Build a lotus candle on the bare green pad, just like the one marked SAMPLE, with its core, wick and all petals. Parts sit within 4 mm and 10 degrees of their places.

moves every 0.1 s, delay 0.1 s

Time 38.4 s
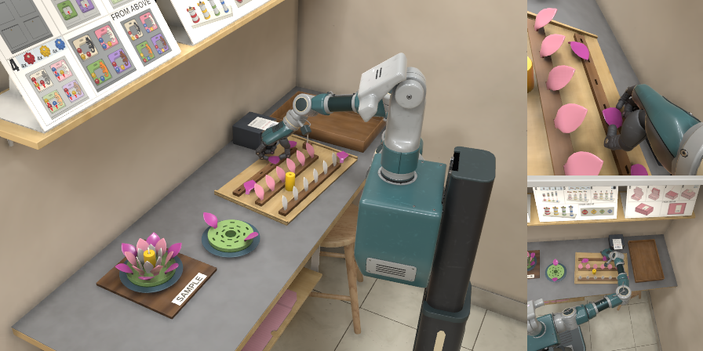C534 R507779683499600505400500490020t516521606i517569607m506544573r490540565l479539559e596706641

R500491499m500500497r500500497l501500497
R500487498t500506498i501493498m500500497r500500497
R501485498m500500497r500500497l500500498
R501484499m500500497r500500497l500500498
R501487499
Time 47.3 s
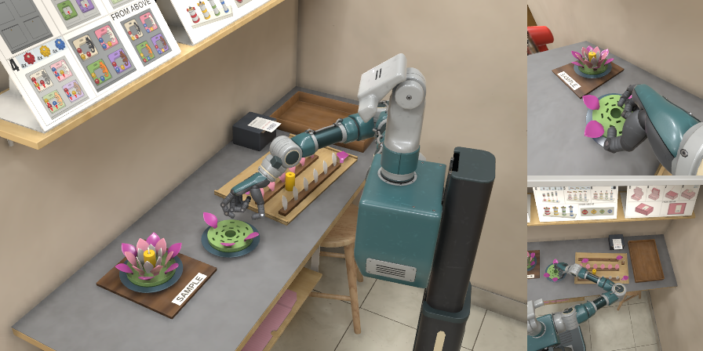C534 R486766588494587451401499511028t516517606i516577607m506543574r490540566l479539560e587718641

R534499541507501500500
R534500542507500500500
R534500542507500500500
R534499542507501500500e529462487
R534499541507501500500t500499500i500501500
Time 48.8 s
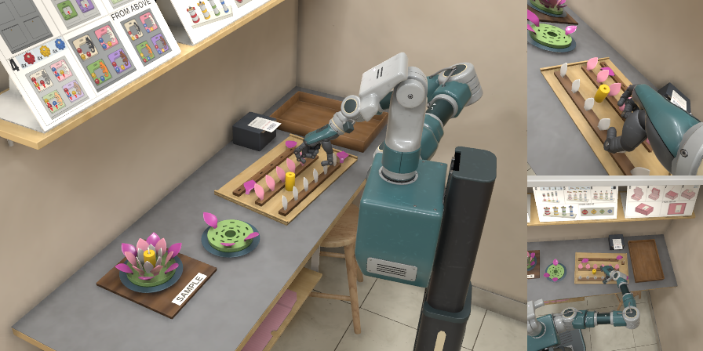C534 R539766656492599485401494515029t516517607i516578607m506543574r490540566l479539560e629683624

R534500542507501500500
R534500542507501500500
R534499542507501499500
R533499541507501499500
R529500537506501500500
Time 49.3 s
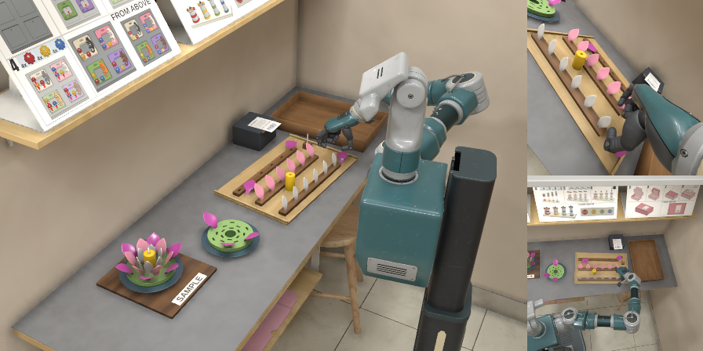C534 R557765679492600497402493516029t516517607i516578607m506543574r490540566l479539560e634688621

R524502531505501500500
R515512520504500499500
R507522510
R501518503
hold
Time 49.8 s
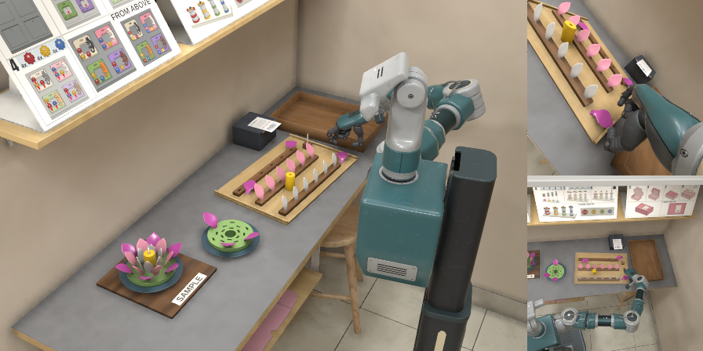C534 R566772691492600503402492516029t516517607i516578607m506543574r490540566l479539560e633694623

hold
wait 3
R499499499
R498499499
hold
hold
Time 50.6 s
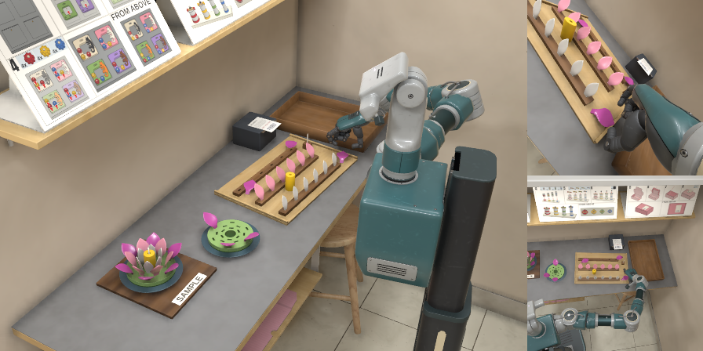C534 R566772691492600503402492516029t516517607i516578607m506543574r490540566l479539560e632694623

hold
R498502498501502498500
R497505497501503496500
R497508497501503494500
R497511497500503494500
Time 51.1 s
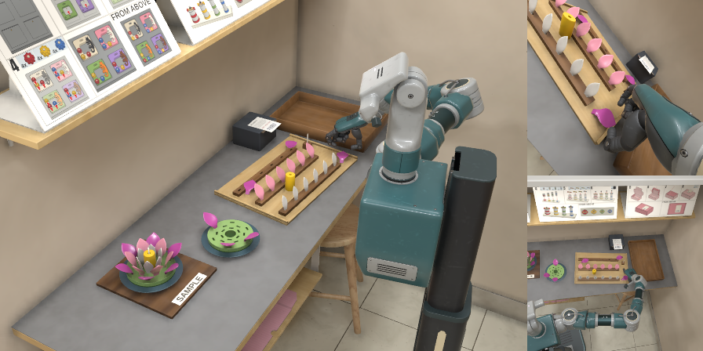C534 R566774691496600504402495519029t516517607i516578607m506543574r490540566l479539560e632693623

R498512498
R499510499
R500507500501501500500
R500505499
R500503498
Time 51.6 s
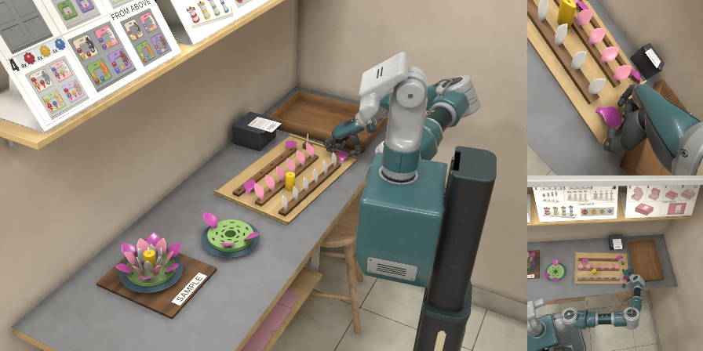C534 R565779691501600504402500522029t516517607i516578607m506543574r490540566l479539560e629693625

hold
hold
Rt501502500i500498501
Rt501505500i500495501
hold
Rt501504500i501495500
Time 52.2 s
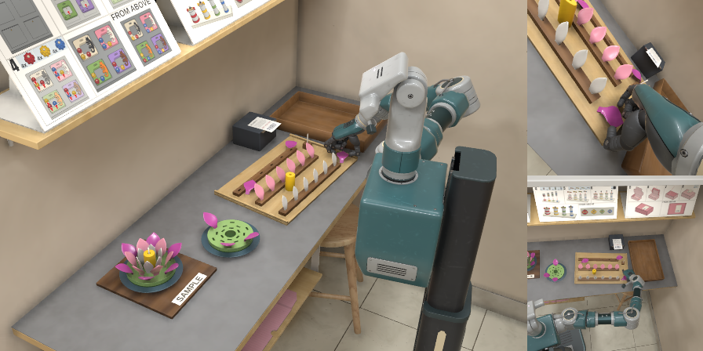C534 R565780690501600504402500522025t516520607i516575608m506543574r490540566l479539560e629693625

Ri501495500
Rt500502500i501495500
Rt499498499i500499499
Rt499500499i500498498m500500499r500500499l500500499
Rt500502499i500497498m500500497r500500497l501500497
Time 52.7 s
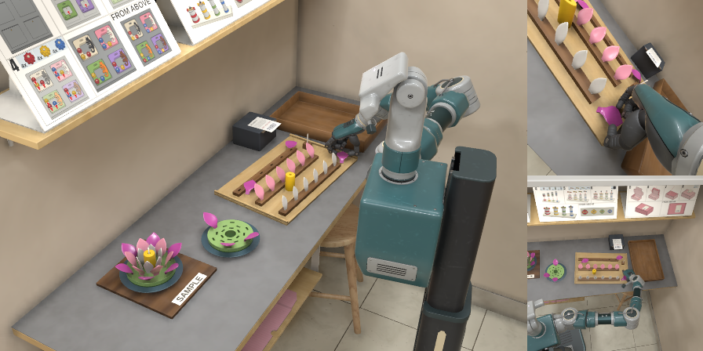C534 R565780690501600504402500522021t516521606i517570608m506543574r490540566l479539560e629693625

R500497499i500496499
R499493499t501504499i501495499m500500497r500500497
R499489499t500504499m500500497r500500497l500500497
R499486499t500505499i501494499m500500497
R500484498t500504499m500500497r500500497
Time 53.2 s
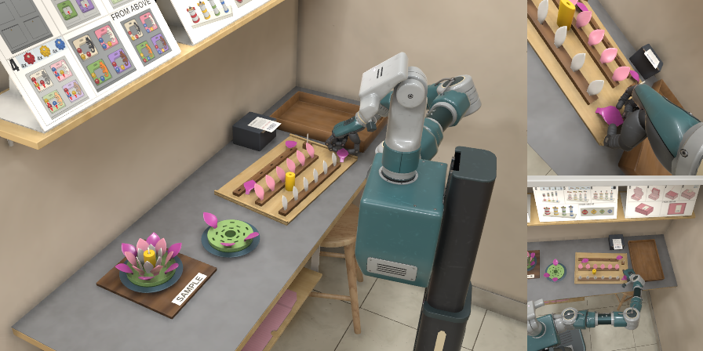C534 R565777691501600505402500522019t517522606i517569607m506543570r490540561l479539556e630692625

R500485498t499502499i500496499m500500497r500501497l501501498
R500491499r500501498l500501499
Rm500501498r500502499l500501499
Rm500501500
hold
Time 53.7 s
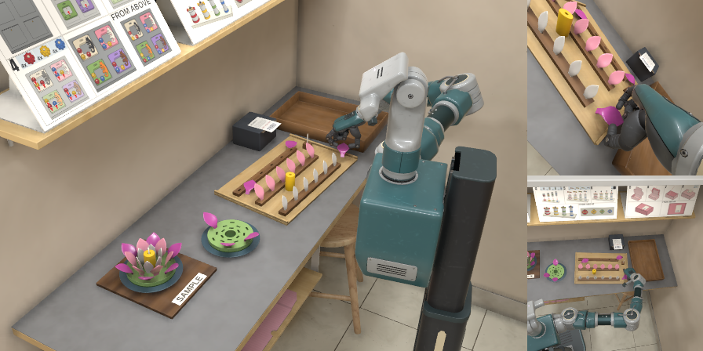C534 R565772690501600504402500522019t517523607i517569608m506544566r490542558l479540553e631690624

R499497498500499500500
R496487494500497500500
R491475489501495499500
R483468480502490499500
R476469473502486498500
R471479468502482498500r500499501l500500501
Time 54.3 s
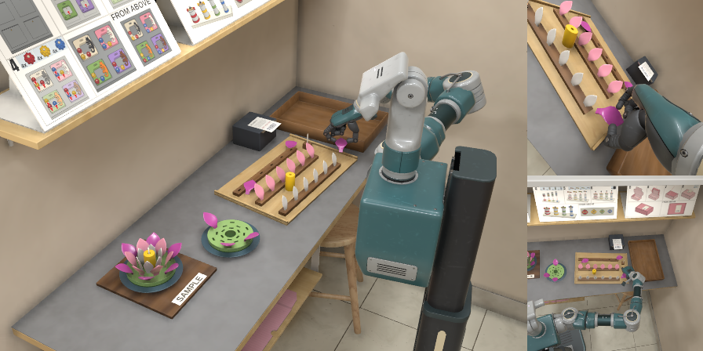C534 R562764686501600506401500514019t517523607i517569608m506545567r490542558l478540553e632687622

R469490466503481498500i501495498
R468497466503481499500i501496498
R469499466503481499500
R469499465503481499500
R469499465503481500500
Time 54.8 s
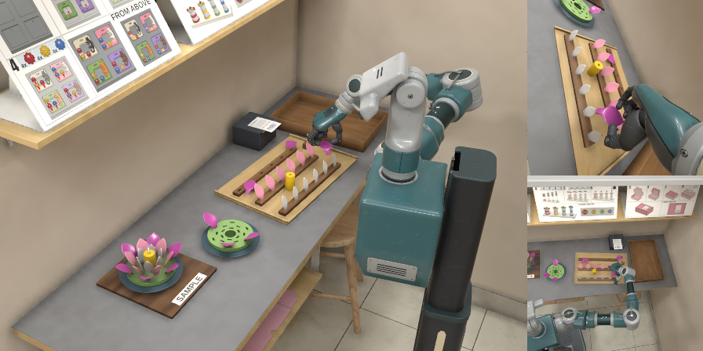C534 R546758670501599512402504481019t517523607i517569608m506545567r490541559l478540554e630686624

R470500465503481500500
R470500466504481500500
R470500466504481500500
R469499466503481500500
R470499465503481501500
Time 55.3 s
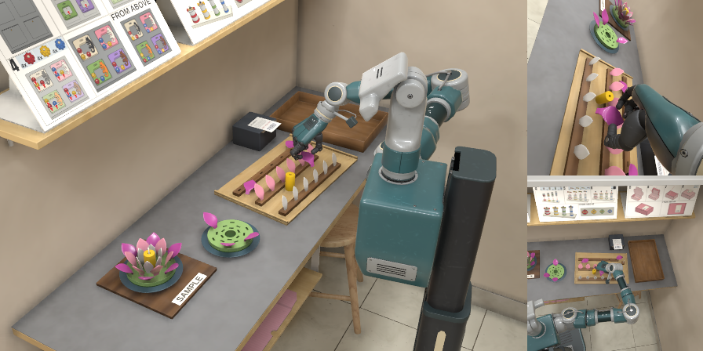C534 R530758653497598518414507449019t517523607i517569608m506545567r490541559l478540554e624689629

R470500465503481501500
R470500466503482501500
R470500466503482502500
R470499465503481502500
R471499466503481502500
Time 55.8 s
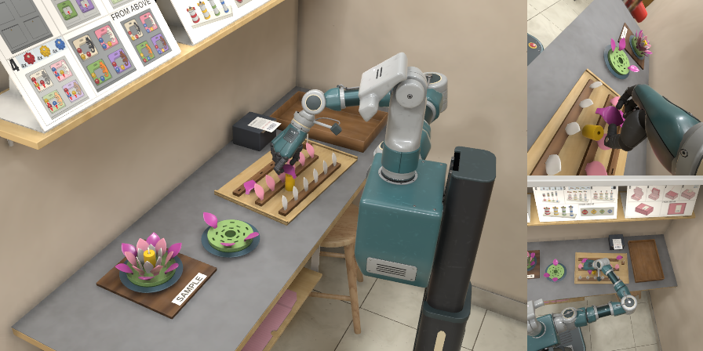C534 R514758636489597521435509424019t517523607i517569608m506545567r490541559l478540554e612695636

R471499466503481502500
R471500466503481502500
R470499466503481503500
R471499466502481503500
R471500466502481503500
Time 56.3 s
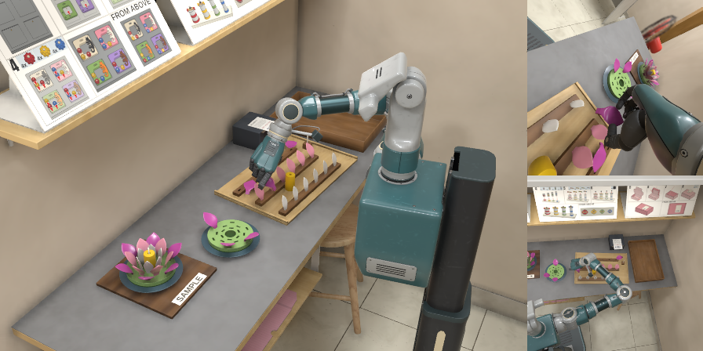C534 R498758620478595520465512407019t517523607i517569608m506545567r490541559l478540554e594704642

R471500466502481503500
R471499467502482503500
R471499467502482503500
R471500467502481503500
R471500466502481503500
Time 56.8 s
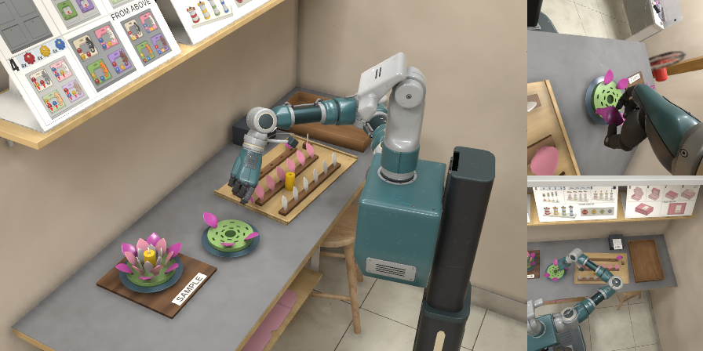C534 R482758603467593514497514401019t517523607i517569608m506545567r490541559l478540554e572712642

R471499467501481503500e455506490
R471499467501481504500e457505488
R471499468501482504500
R472502468501482504500
R476511473500485503500
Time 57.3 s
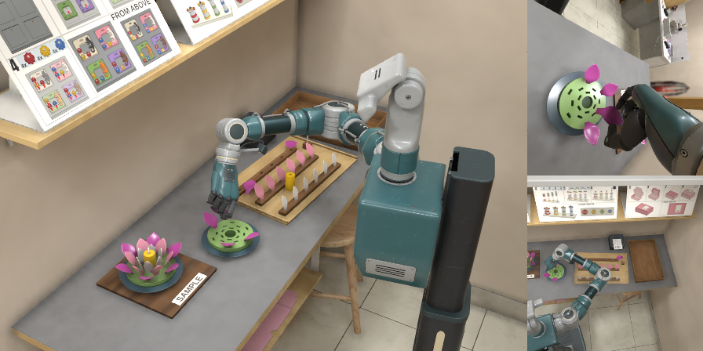C534 R466758586459591504529517406019t516523607i517569608m506545567r490541559l478540554e549717637

R483521480500489502500
R491526489500494502500
R497524494500497501500
R500516497
hold
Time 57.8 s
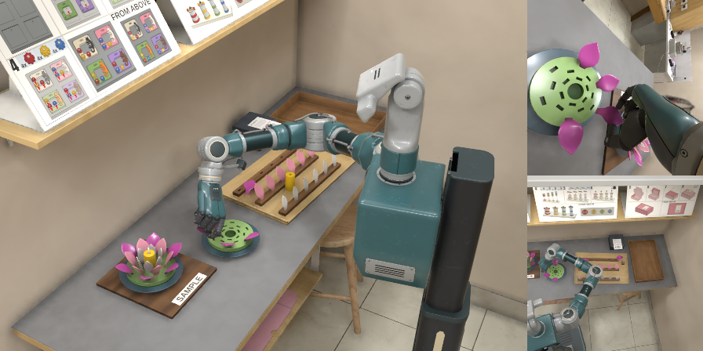C534 R457768577456590496545518413019t516523607i517570608m506545567r490541559l478540554e538722631

hold
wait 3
R501499499
R502499499
hold
hold
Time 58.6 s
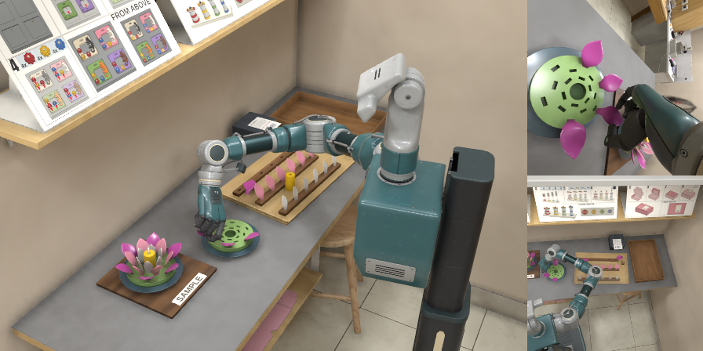C534 R457769577456590496545518413019t516523607i517570608m506545567r490541559l478540554e538723631

hold
R501502499
R501504498
R501504498
R501503498
R501502499
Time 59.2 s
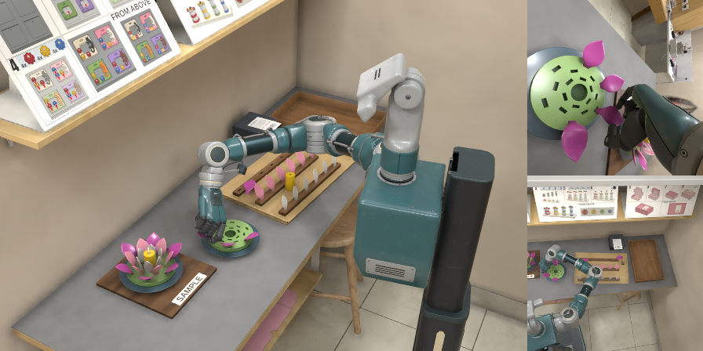C534 R458771577456590496545518413019t516523607i517570608m506545567r490541559l478540554e539724631

R501502499500500501500
R502501499500500502500
R503500498499500503500
R504499498497501504500
R504499499494501504500
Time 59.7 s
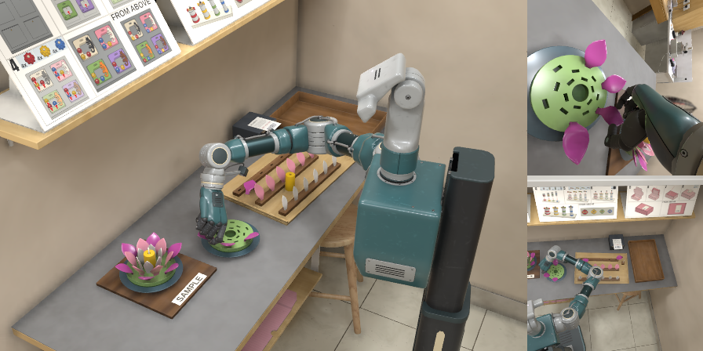C534 R458771577454589495545519412019t516523607i517570608m506545567r490541559l478540554e540724631

R502499501491501504500
R501499502488501503500e513506504
R501500504485500502500
R501500505485500501500i501495498r500501499l501501499
R500501503490500500500
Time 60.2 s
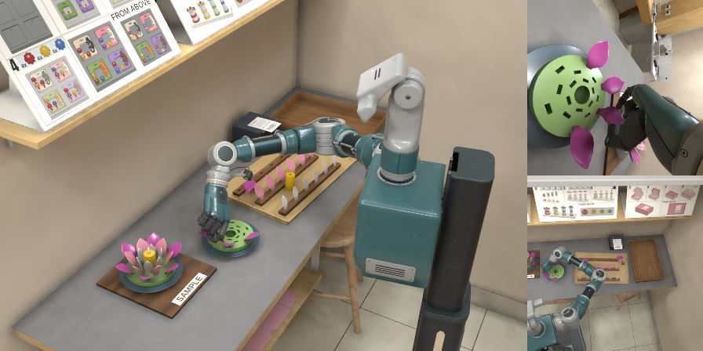C534 R459771577449584481542505410019t516523607i517570608m506545567r490541559l478540554e546727633

R500501501i500496499
hold
hold
Rr499500501l500499501
Rt499501499
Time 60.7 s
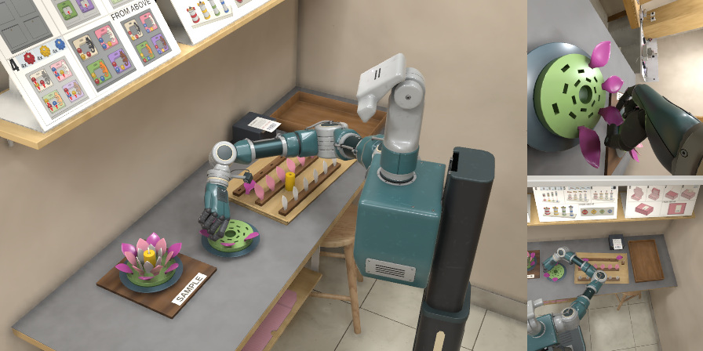C534 R459772578449582473542497409019t516523607i517570608m506545567r490542559l479541553e548730633

hold
R500500499
R500501499
R501502499
R501502499i501497499
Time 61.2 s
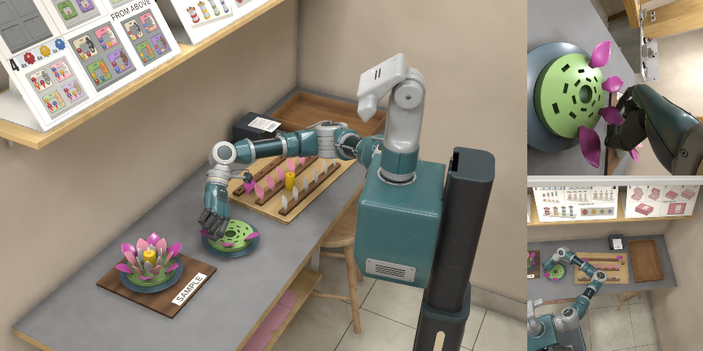C534 R458772578449582474542497409019t516523607i517570608m506545567r490542560l478540554e548730633

Rt500501500i500499500
Rt500499500i500501500
Rt500498500i500502500
Rt500497500i500502500
R501500499t499495500i499506500m500500502r500499502l500500501
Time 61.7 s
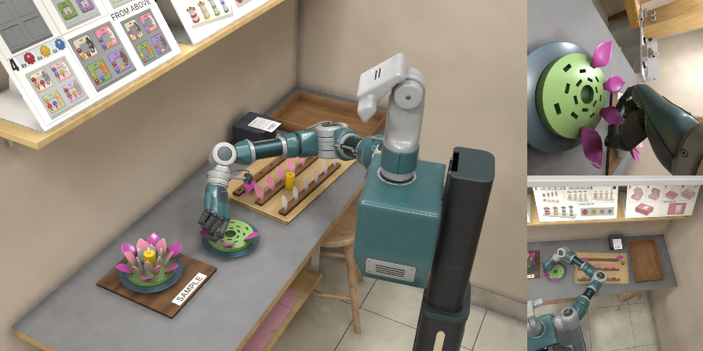C534 R459772578449582474542497409021t516522607i517570608m506545567r490542560l478540554e548730633

Rt500496500m500499505r500500502l500500502
Rm500499505r500500502l500500503
R500499499m500499505r500500502
R498497498m500500503r500500502
R497493497i500500499r500500502l500500502
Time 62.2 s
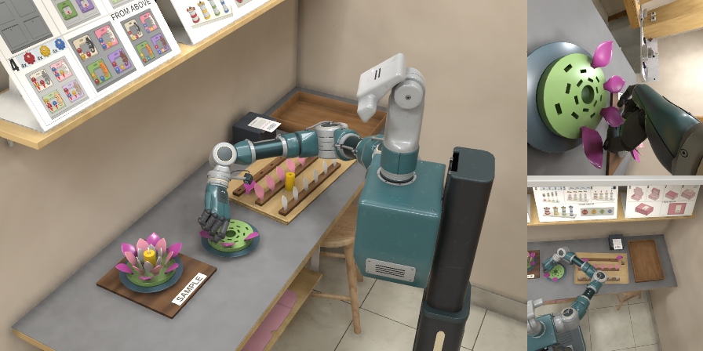C534 R459773578449582474542497409028t516517607i516576608m506543572r490542562l478540557e548730633

R503487501500503500500r500500502
R510482508501506498500
R516482515502510496500l501499501
R515486518502513495500r500499501
R512492518501516494500e522486511
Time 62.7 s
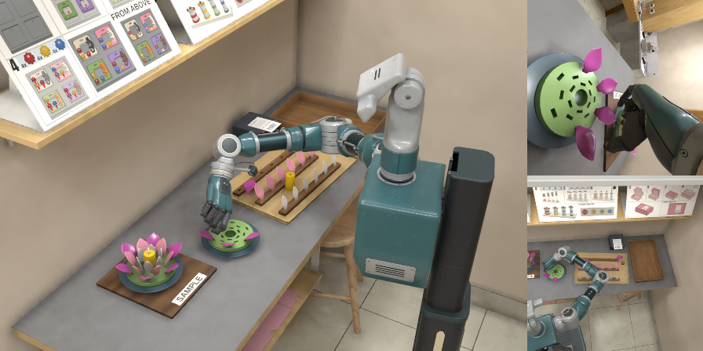C534 R461766582449583479535498406028t516517607i516576607m506544574r490542565l478540559e552726635

R509496518501517493500
R508498518501518492500r500499501
R508499518501518492500
R508499518500518492500
R508499518500518493500
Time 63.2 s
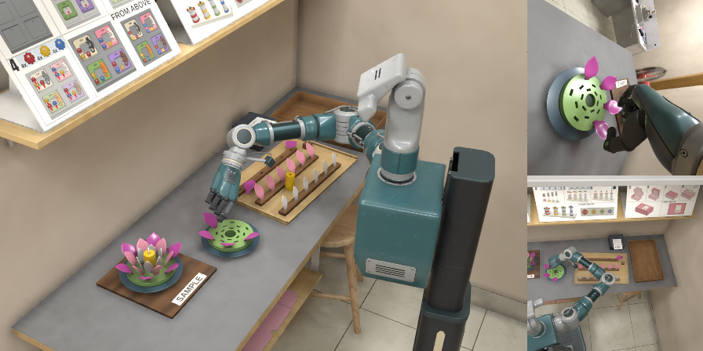C534 R466764592456590495504497400028t516517607i516576607m506544574r490540566l479539560e561720640

R508499518499518493500
R507498518498517493500
R507499519498517493500
R507499519498518493500t500499500i500501500
R508499519497518493500
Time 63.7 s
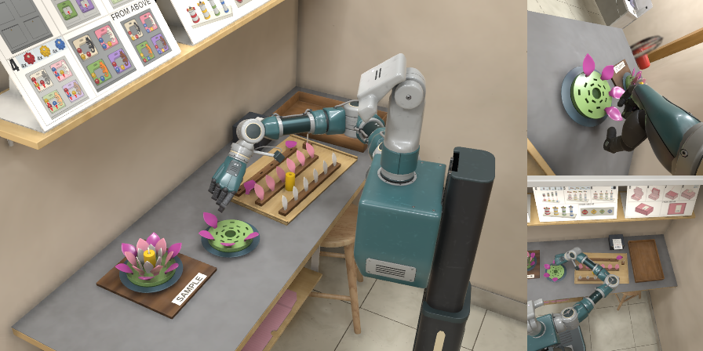C534 R471764603469595505473496404028t516517607i516576607m506544574r490540566l479539559e569717641

R508499519497518493500i500501500
R507499519497517493500
R507499519496517494500
R507499520496518494500
R508499520495518494500
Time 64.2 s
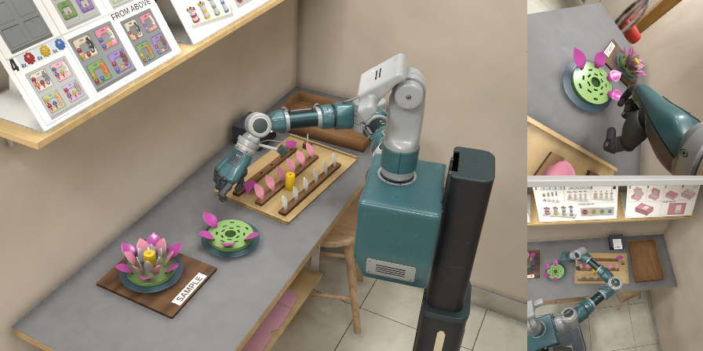C534 R475764614483598507443496418029t516516607i516577607m506544574r490540566l479539560e575714642

R508499519495518495500
R508499520495518495500
R508499520494517495500
R508499520494517496500
R508500520494518496500
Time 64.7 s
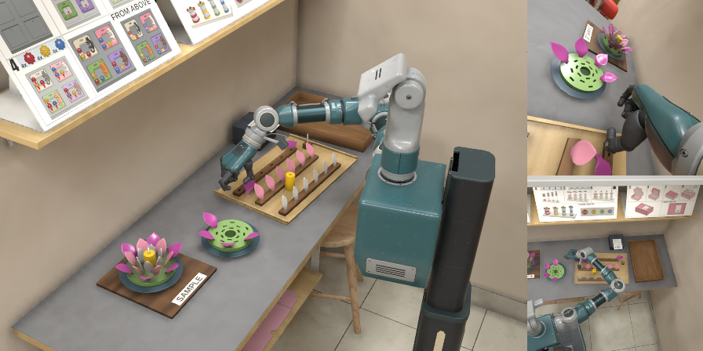C534 R479764624494600501420496441029t516516607i516577607m506544574r490540566l479539559e581711643

R508499520494518497500
R508499520493518497500
R509499521493518498500
R508500521493517498500
R509499520493517498500
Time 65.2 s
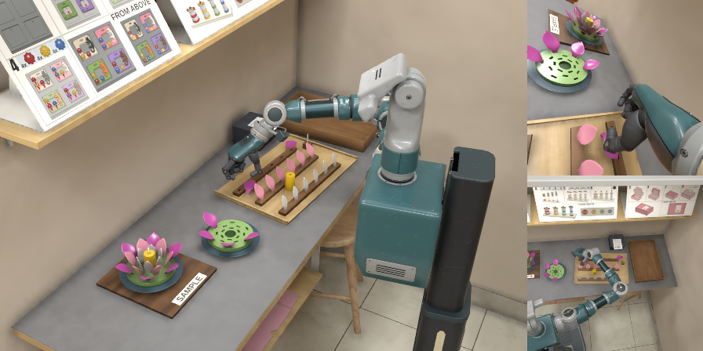C534 R483764635498599490405495470029t516516607i516577607m506544574r490540566l479539560e587709642

R509499519492518499500
R509499520493518500500
R508500519493516500500
R507503516494514500500
R505515508496510500500
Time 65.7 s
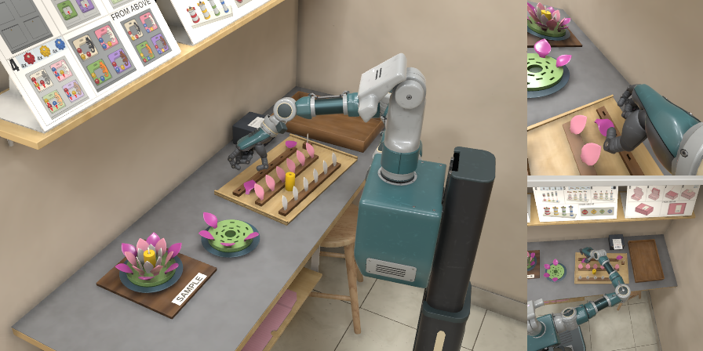C534 R488764646495597477400495501029t516516607i516577607m506544574r490540566l479539560e594706642

R503525502498506500500
R501520498
hold
hold
hold
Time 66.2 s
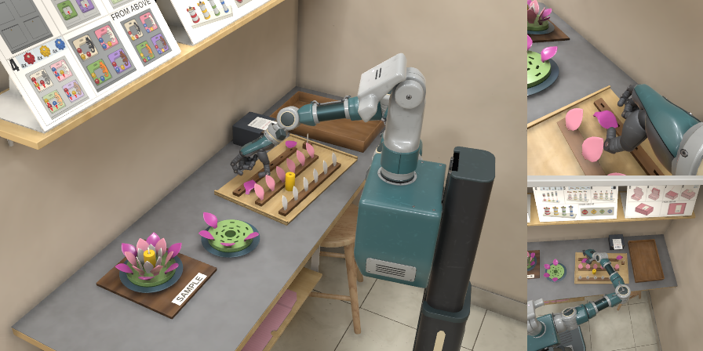C534 R489772648493596474401496511029t516516607i516577607m506544574r490540566l479539559e594707642

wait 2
R500504498501500500500
R499509496501501499500
R499512495501501498500
R499513495
R500512495
